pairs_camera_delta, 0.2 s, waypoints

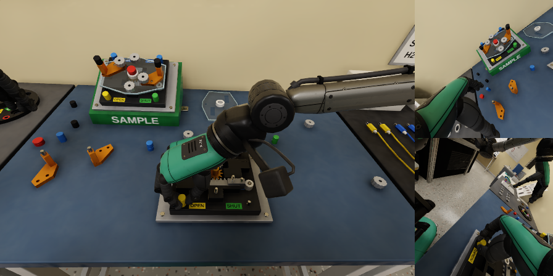R -45 109 363, -12 74 67, -99 -1 -16, 5, tips 15 35 124, 23 53 125, 6 56 124, -10 43 56, -22 42 51. L -318 -19 325, -6 73 69, 10 69 -72, 96, tips 15 12 123, 21 -106 124, 4 -106 125, -13 -107 122, -28 -104 102. Base. Head -16 32. Camera 380, 5 -73 -68

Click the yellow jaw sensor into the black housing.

R: position x=+0 y=-3 z=-3 rotation rx=-0.3 ry=+0.1 rz=-0.3 grip=-5 thumb thumb_x=+3 thumb_y=+24 thumb_z=-10 index index_x=-2 index_y=-10 index_z=-4 middle middle_x=+0 middle_y=-11 middle_z=-5 ring ring_x=+0 ring_y=+0 ring_z=+0 little little_x=+1 little_y=-1 little_z=+0 | L: position x=-1 y=-1 z=+1 rotation rx=-0.1 ry=+0.0 rz=+0.0 thumb thumb_x=+0 thumb_y=+0 thumb_z=+0 middle middle_x=+0 middle_y=+0 middle_z=+0 | base forward=+0 left=+0 turn_left=+0.0 | head pan=-0.2 tilt=-0.1
